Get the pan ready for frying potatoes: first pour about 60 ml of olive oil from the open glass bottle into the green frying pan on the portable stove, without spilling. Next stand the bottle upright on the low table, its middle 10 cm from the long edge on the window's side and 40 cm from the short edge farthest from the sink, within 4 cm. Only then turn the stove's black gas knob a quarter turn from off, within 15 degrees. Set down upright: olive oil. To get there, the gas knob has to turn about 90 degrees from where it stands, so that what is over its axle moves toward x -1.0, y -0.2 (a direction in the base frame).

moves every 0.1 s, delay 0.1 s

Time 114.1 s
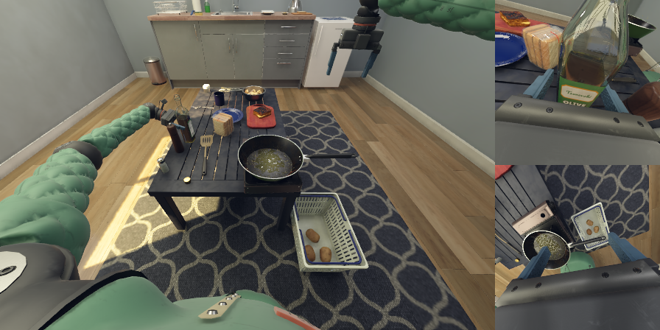C546 R590556415500600500598500479110e655519311 L412636465594533488488500401086e363597348

L464485504
L459481505
L463477505
L472473503
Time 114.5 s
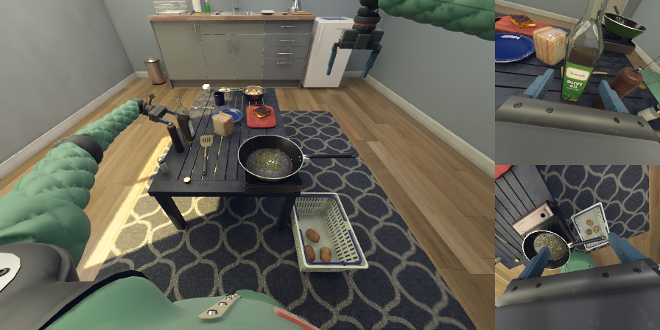C546 R590556415500600500598500479110e655519310 L396629467594533488488500401086e364593351

L481475502
L490481501e495486501
L495487501
L498495500
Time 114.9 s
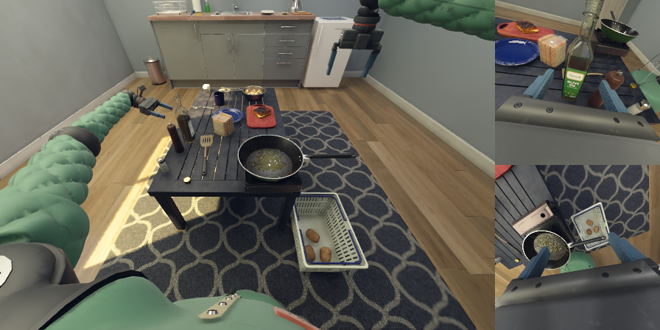C546 R590556415500600500598500479110e655519311 L389619468594533488488500401086e365587353

hold
hold
hold
hold
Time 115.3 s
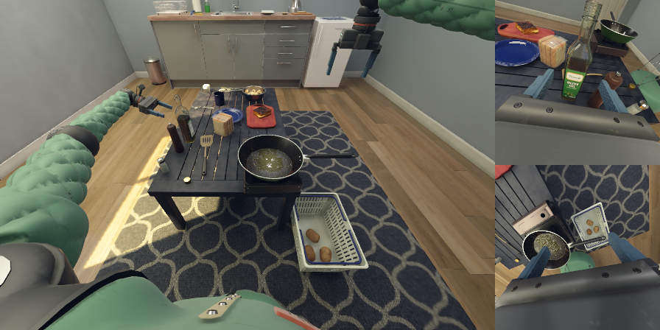C546 R590556415500600500598500479110e655519311 L389619468594533488488500401086e364586353

hold
hold
hold
hold
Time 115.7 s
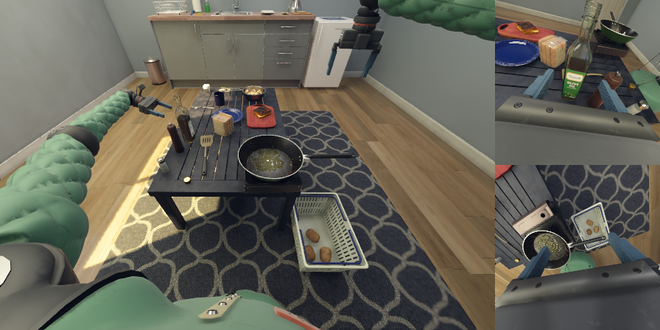C546 R590556415500600500598500479110e655519310 L389619468594533488488500401086e364586353

hold
hold
hold
R498500500
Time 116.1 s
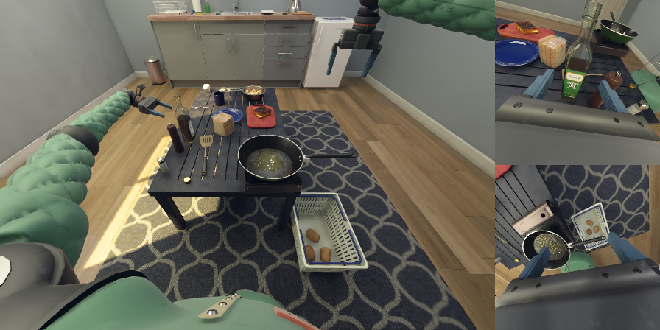C546 R590556415500600500598500479110e655519311 L389619468594533488488500401086e364586353

R497501501500501501500
R496502502500503502500 L499501500
R496503503499504503500e502511502
R494503504499504504500e502514503
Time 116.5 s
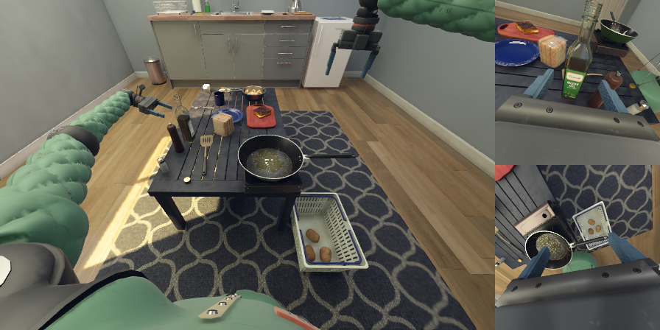C546 R589556416498600500597502476110e655520311 L389619468594533488488500401086e364586353

R493505505499505504500e501514504
R492505506498506505500e500516505
R492508507497507506500e499519507
R491508508497508507500e500522506
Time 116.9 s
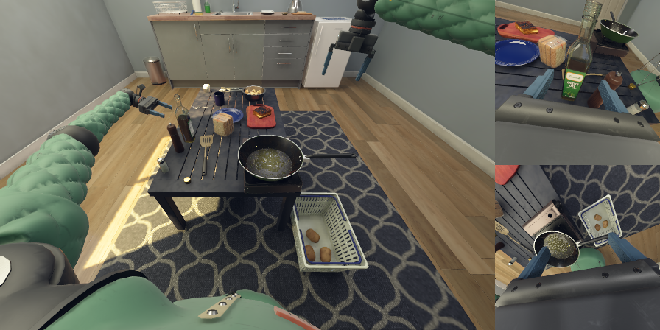C546 R586559418490599497594509468110e654526314 L389619468594533488488500401086e364586353

R491509508497510508500e500525507
R492510508496510508500e499527507
R492512509495511509500e498530508
R492513510494512509500e498529506
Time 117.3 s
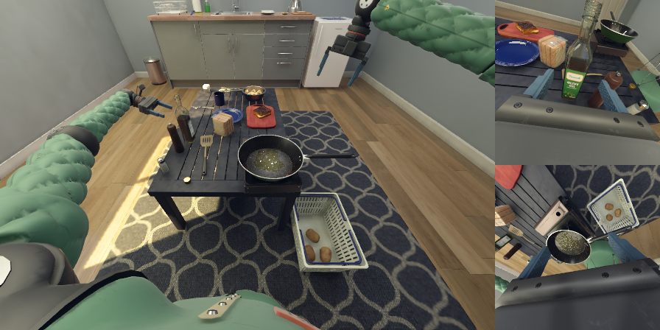C546 R583563422478597494587517454110e653535318 L389619468594533488488500401086e364586353

R493514510494512510500e498531506
R494515509493513511500e497535507
R496517510491514511500e497537505 Le498500500
R497518509490514511500e495538505
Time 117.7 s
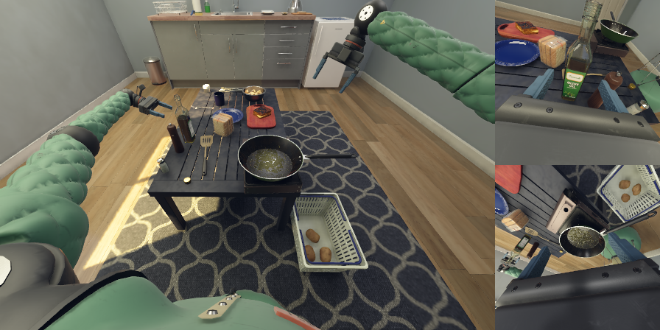C545 R581566430461592490573524436110e651546324 L390616471594533488488500401086e365583356

R498520509490514512500e496539503
R501523509489515512500e496541501
R502524508487515512500e494541501
R504526507486515512500e494542499
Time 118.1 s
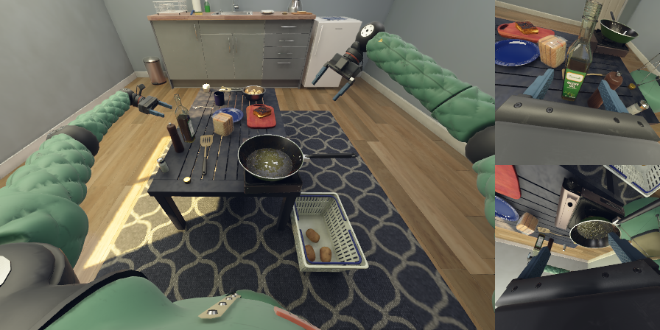C546 R581578431443581486553523418110e648565324 L389618468594533488488500401086e364586353

R506528507486515512500e494542497
R508530506485515513500e494542496
R510532505484514513500e493542494
R512534503483513512500e492542493
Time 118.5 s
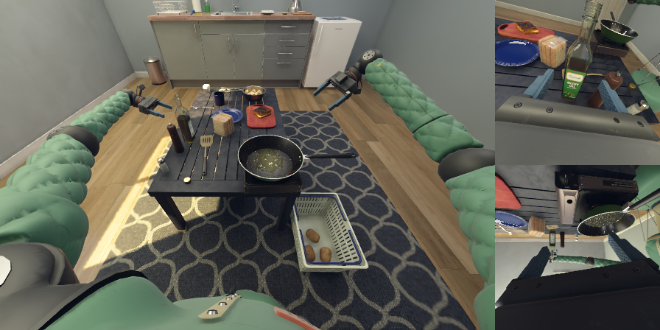C545 R585588437425565484529510405110e645580326 L390615471594533488488500401086e364583356

R512534501483513512500e492541492
R513536500483513512500e492540490
R514536499483512511500e492537489
R515538498483511511500e492536488
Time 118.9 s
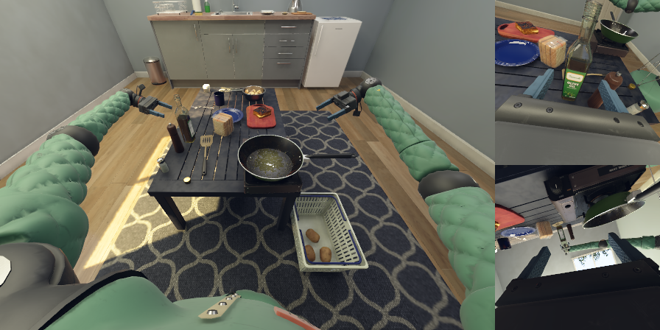C545 R591603438412546486510488401110e642597323 L390615471594533488488500401086e364583356

R516538496484510511500e492535487
R516539494484510511500e492535486
R515536493484509510500e492531487
R514537492484508510500e492529487
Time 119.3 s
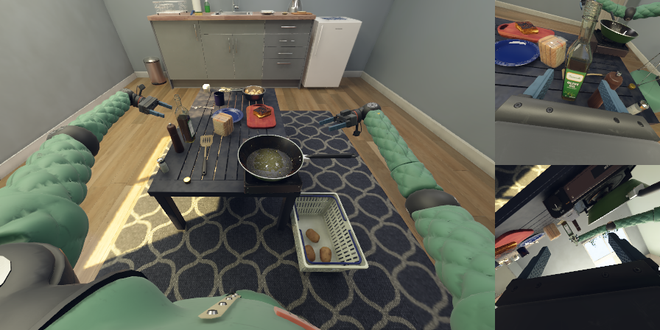C546 R598623433404527491499464407110e638616314 L389619468594533488488500401086e364586353

R514535492485507509500e492526487
R513534491487507508500e493524487
R512530491489506508500e494521488
R510527491489505507500e494518489
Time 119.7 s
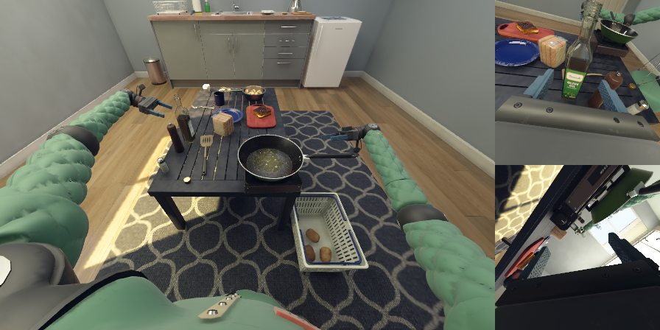C546 R604638429401513497495445417110e634627309 L389619468594533488488500401086e364586353

R509525491490504506500e495516491
R508521492492503505500e495513492
R506518493494503504500e496511493
R505514494495503504500e497509494
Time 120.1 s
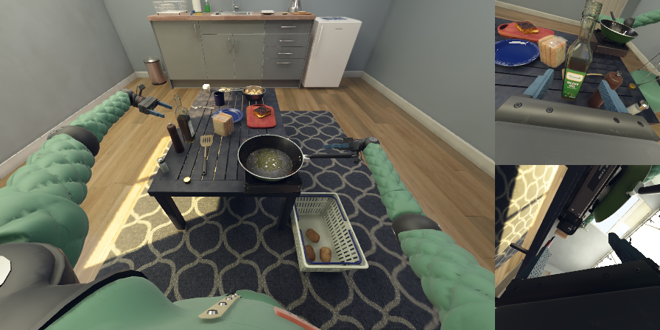C546 R608649426400503502496433426110e632635304 L389619468594533488488500401086e364586353

R504510495496502503500e498506496
R502505497
R500502499499500500500
hold
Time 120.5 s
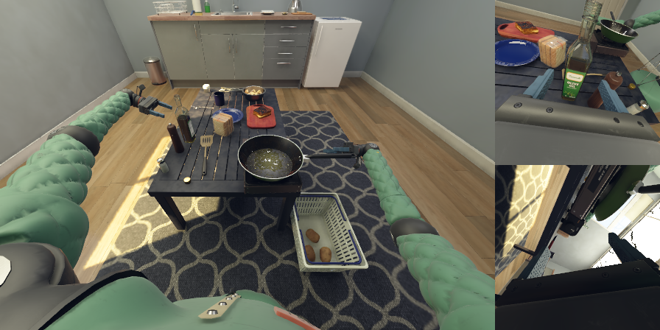C545 R610649427400500504497430429110e632634305 L390615471594533488488500401086e365583356

hold
hold
hold
R499499499
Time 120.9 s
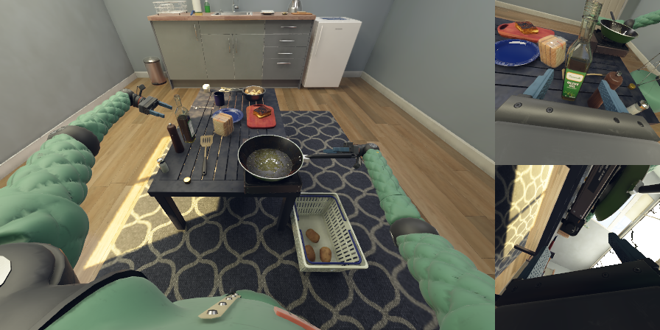C545 R610649428400500504497429429110e632634305 L390615471594533488488500401086e365583356

hold
R499499499
hold
hold
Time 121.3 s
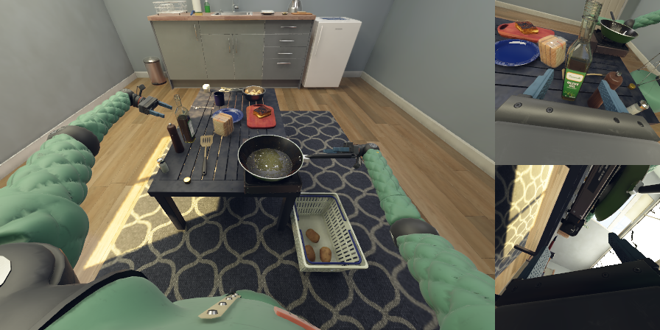C545 R610649427400500504497429429110e632634305 L390615471594533488488500401086e365583356

hold
hold
hold
hold
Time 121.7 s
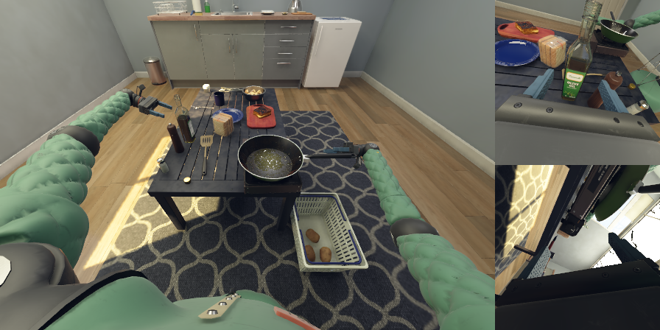C545 R610649427400500504497429429110e632634305 L390615471594533488488500401086e365583357

hold
hold
hold
hold
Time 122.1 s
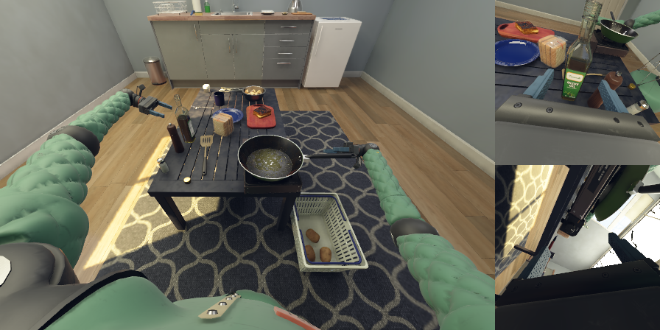C545 R610649427400500504497429429110e632634305 L390615471594533488488500401086e365583357

hold
hold
hold
hold
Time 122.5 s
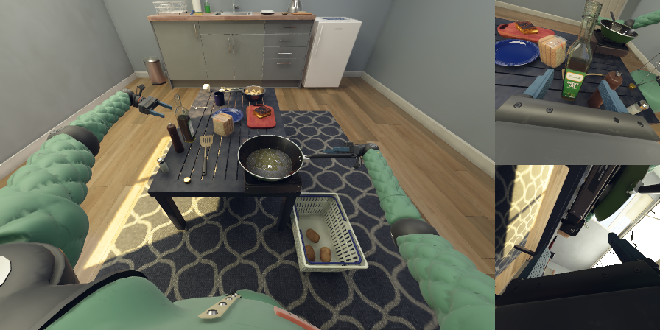C545 R610649427400500504497429429110e632634305 L390615471594533488488500401086e365583357

hold
hold
hold
hold
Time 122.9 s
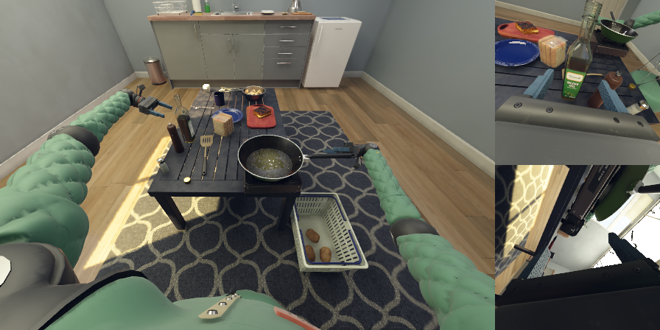C545 R610649427400500504497429429110e632634305 L390615471594533488488500401086e365583357

hold
hold
hold
hold
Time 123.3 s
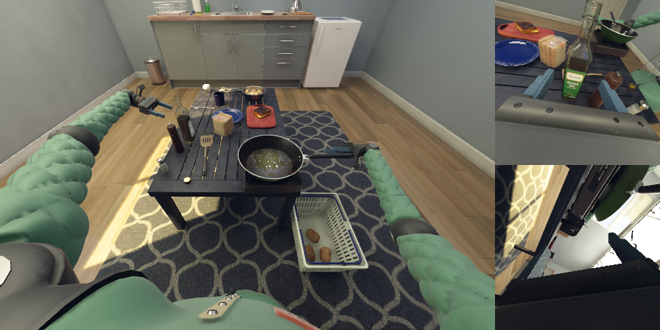C545 R610649427400500504497429429110e632634305 L390615471594533488488500401086e365583357

hold
hold
hold
hold
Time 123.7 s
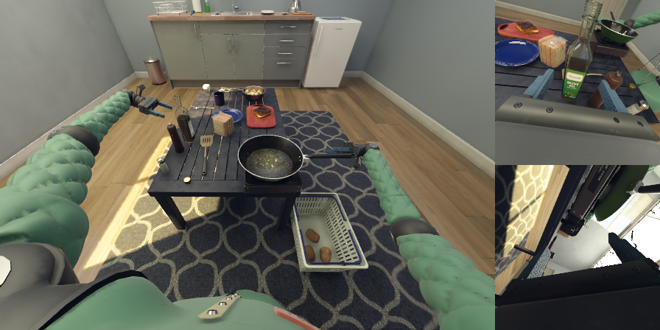C545 R610649427400500504497429429110e632634305 L390615471594533488488500401086e365583357

hold
hold
hold
hold
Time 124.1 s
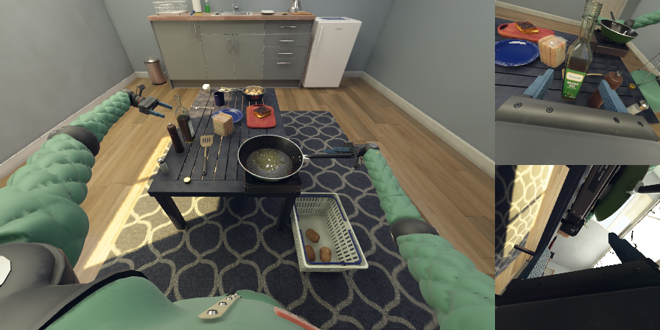C545 R610649427400500504497429429110e632634305 L390615471594533488488500401086e365583357

hold
hold
hold
hold
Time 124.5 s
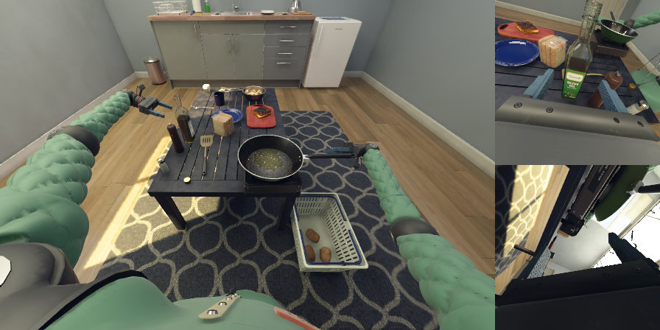C545 R610649427400500504497429429110e632634305 L390615471594533488488500401086e365583357

hold
hold
hold
hold
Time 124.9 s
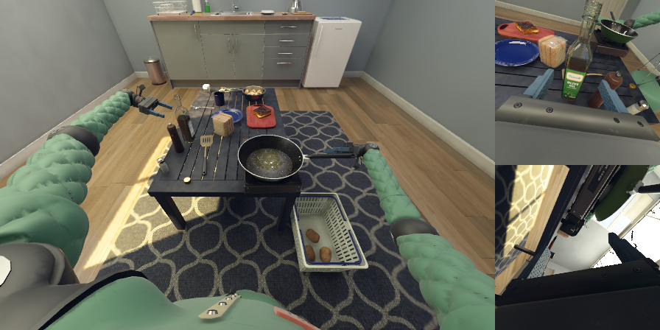C545 R610649427400500504497429429110e632634305 L390615471594533488488500401086e365583357

hold
hold
hold
hold
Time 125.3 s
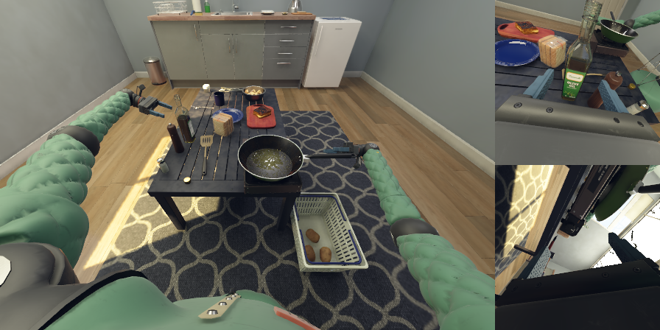C545 R610649427400500504497429429110e632634305 L390615471594533488488500401086e365583357

hold
hold
hold
hold
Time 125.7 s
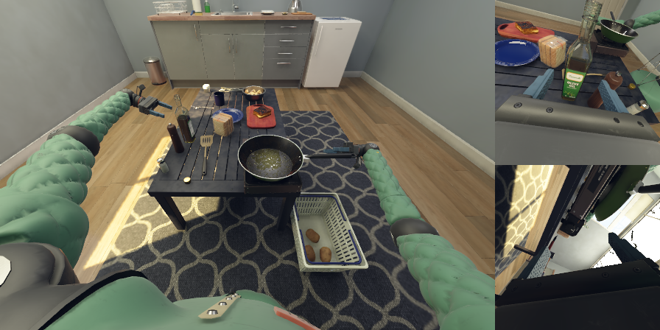C545 R610649427400500504497429429110e632634305 L390615471594533488488500401086e365583357

R493500502500500500460
R485500505500499500460
R476501508500499500460
R468502511500498500473
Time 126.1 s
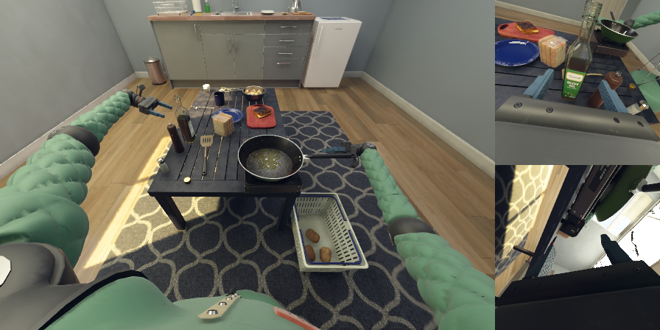C545 R606649429400500503498429429073e630635306 L390615471594533488488500401086e365583357

R460502513500498500500
R455501515500498500500
R453502514500497500500
R454502514501497500500
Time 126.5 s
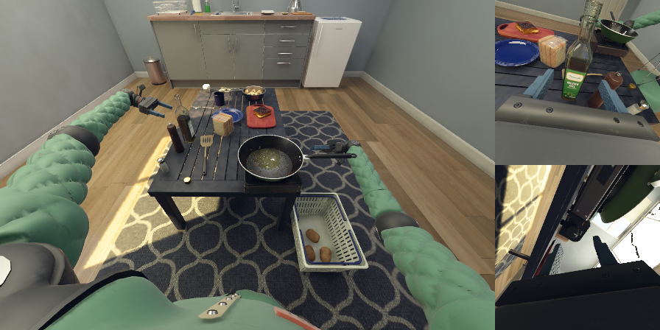C545 R588651435400500500500429430057e622635311 L390615471594533488488500401086e365583356

R458502511501498499500
R464502508500498499500
R473500505
R481500503500499500500
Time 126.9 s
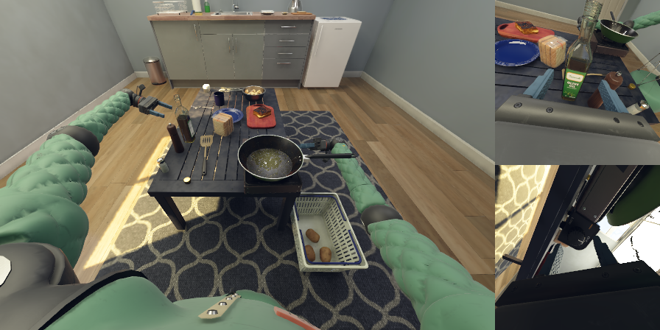C545 R571652439400500496503429429057e613635317 L390615471594533488488500401086e365583356

R491500501 L500500500
hold
R499500500
L499501500
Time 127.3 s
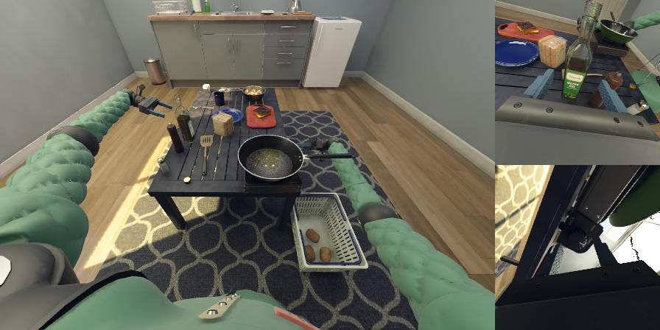C545 R568652440400500496503429429057e611635319 L390615471594533488488500401086e364583356

hold
hold
hold
hold
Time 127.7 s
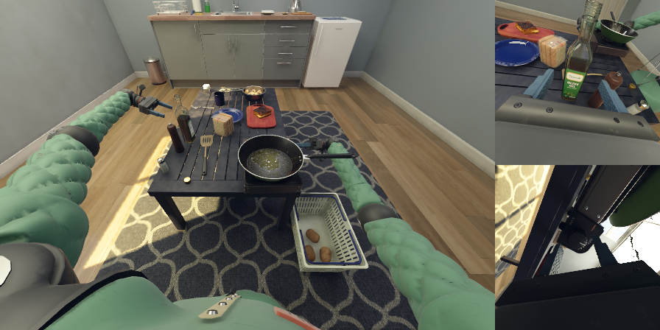C545 R568652440400500496503429429057e611635319 L390615471594533488488500401086e365583356

hold
hold
hold
hold
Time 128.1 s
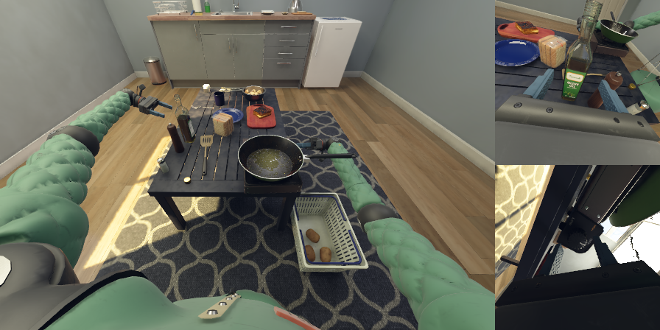C545 R568652440400500496503429429057e611635319 L390615471594533488488500401086e365583356

hold
hold
hold
R500500499
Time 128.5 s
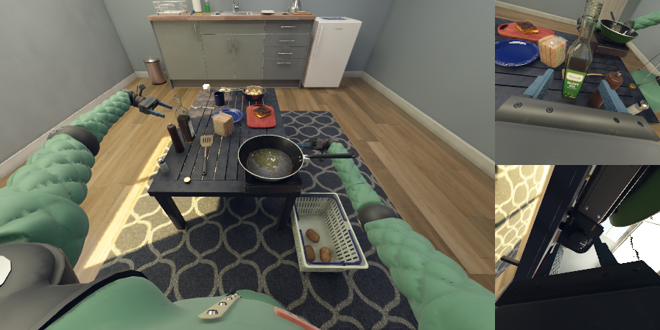C545 R568652440400500496503429429057e611635319 L390615471594533488488500401086e365583356

hold
R496499499
R491499499
R487499499
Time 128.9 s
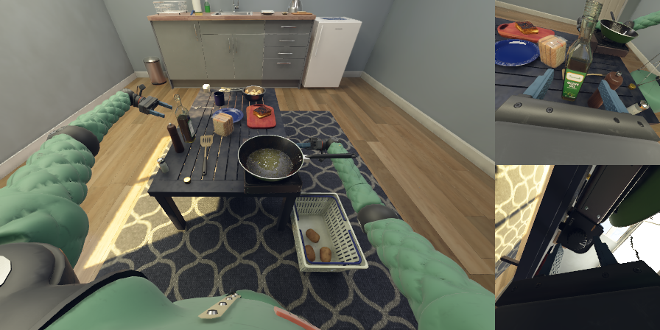C545 R567652440400500496503429429057e611635318 L390615471594533488488500401086e365583356

R486499499
R488500499
R490500499
R492500499
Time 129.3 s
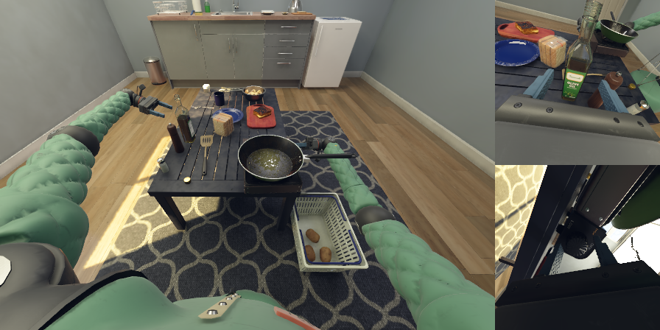C545 R562652440400500496503429429057e609637318 L390615471594533488488500401086e365583356

R495500499
R498500500
R499499500
hold
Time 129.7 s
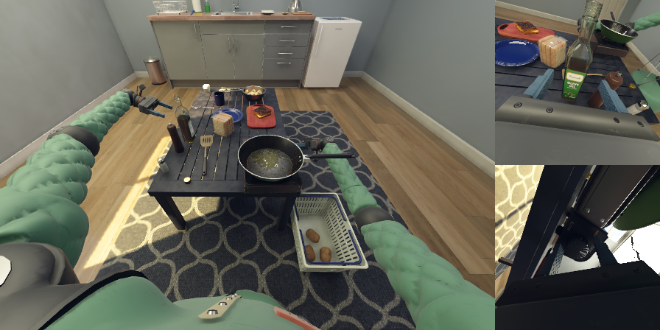C545 R560652440400500496503429429057e609638318 L390615471594533488488500401086e365583356

R500500499500500500460
R500500500500500500460
R500500500500500500460
R499498500500500500490
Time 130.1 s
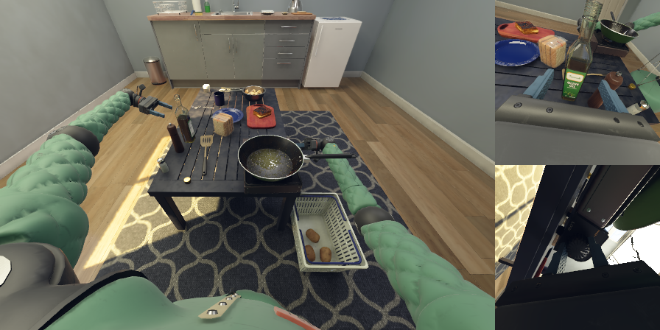C545 R560652439400500496503429429040e609638318 L390615471594533488488500401086e365583356

R499498500500500500490
R499498500500500500490
hold
hold
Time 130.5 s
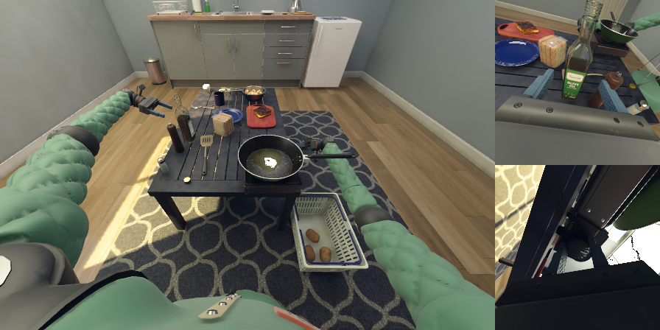C545 R560652439400500495503429429040e609638318 L390615471594533488488500401086e365583356

hold
hold
hold
hold
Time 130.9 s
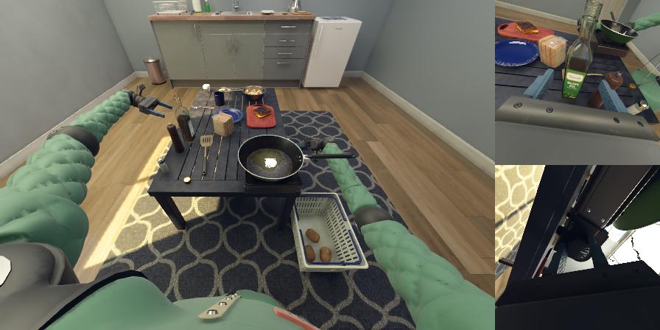C545 R560652439400500495503429430040e609638317 L390615471594533488488500401086e365583356

R499498500506500500500e496503499
R499498500513500501500
R499498500521500501500
R499498500528500502500
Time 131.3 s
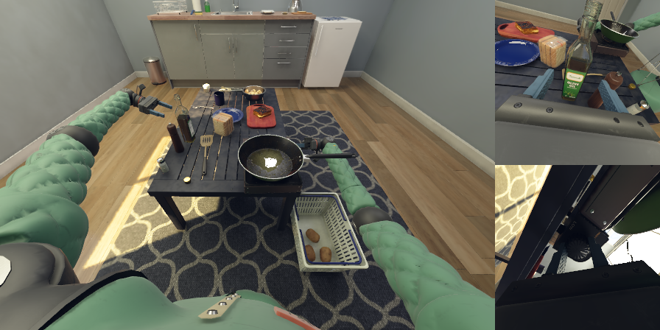C546 R560655436400500495504439421040e607642314 L389619468594533488488500401086e364586353

R499498499534500502500
R499498499538500502500
R499498499541500503500
R499498499542500503500
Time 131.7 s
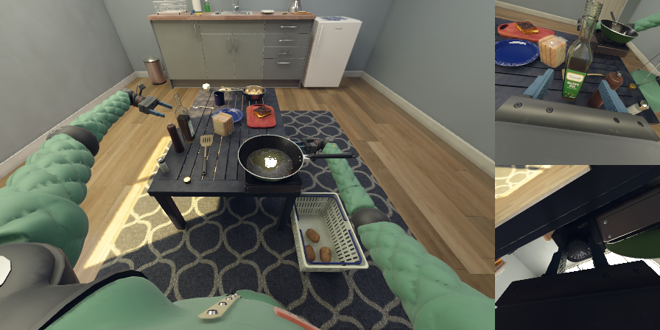C546 R560655436400501496504487401040e606643314 L390619468594533488488500401086e364586353

R498498499540500503500
R498498499539499502500
R498498499535499502500
R499498498531499502500
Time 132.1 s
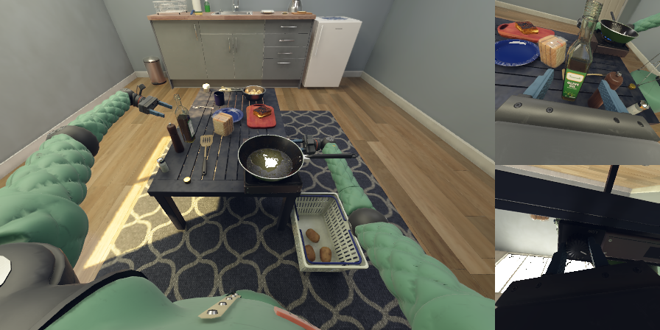C546 R560655437400501496504545411040e604643314 L389619468594533488488500401086e364586353

R499498498524499502500
R498498498516499502500
R498498498508499501500
hold
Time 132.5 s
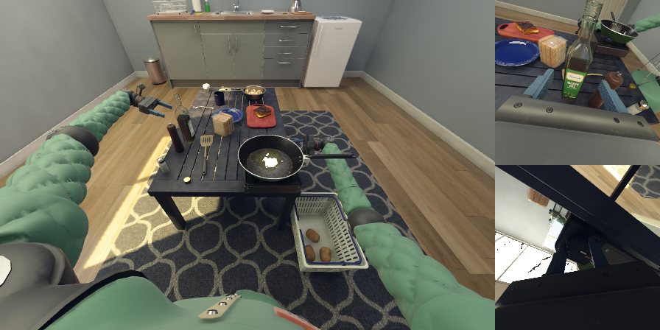C546 R560655436400500496503570429040e603644314 L389619468594533488488500401086e364586353

hold
hold
hold
hold
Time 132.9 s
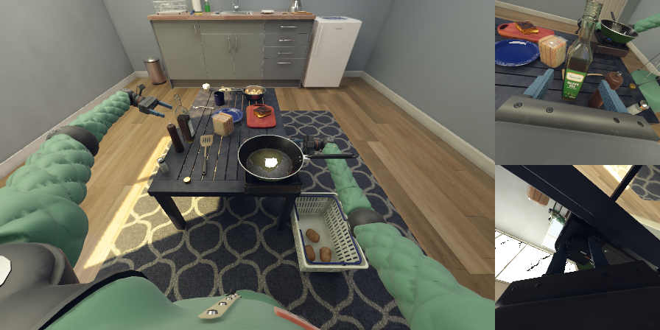C546 R560655436400500496503571430040e603644314 L389619468594533488488500401086e364586353

R499499499500500500500
hold
hold
hold
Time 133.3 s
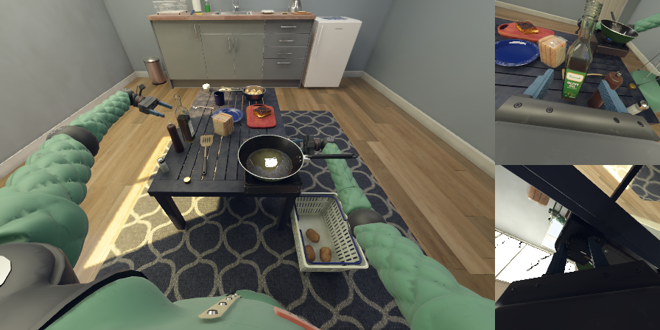C546 R560655436400500496503571430040e603644314 L389619468594533488488500401086e364586353

R499500500500500500500
hold
hold
hold
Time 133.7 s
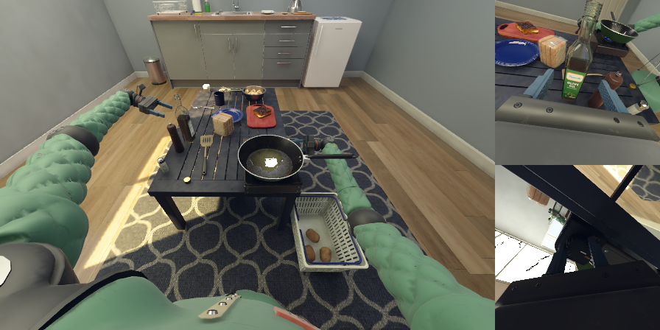C546 R560655437400500496503571430040e603644314 L390619468594533488488500401086e364586353

R499500499500500500517
hold
hold
hold
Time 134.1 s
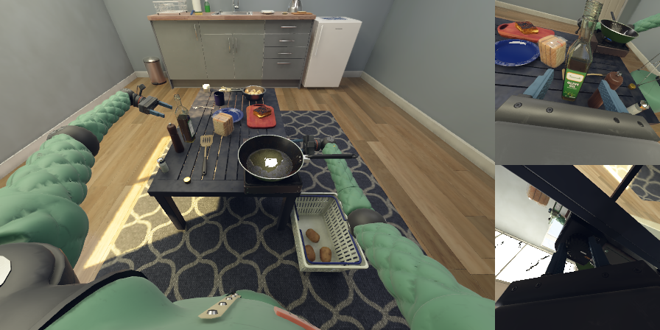C546 R560655437400500496503571430053e603644314 L390619468594533488488500401086e364586353

R501500500
R507499500499499500500
R514498499
R522499497
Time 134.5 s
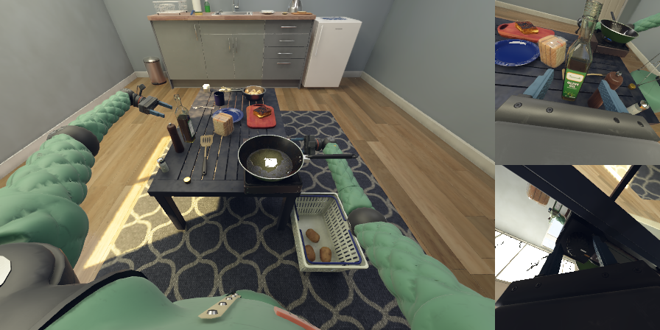C546 R562655437400500496503571429057e603643315 L390619468594533488488500401086e364586353

R529499495
R527499494
R519499494
R509500496
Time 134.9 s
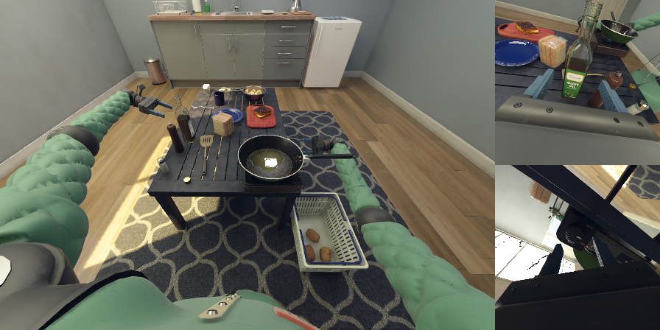C546 R573655435400500495503571429057e609641314 L389619468594533488488500401086e364586353

hold
hold
L499500500
hold
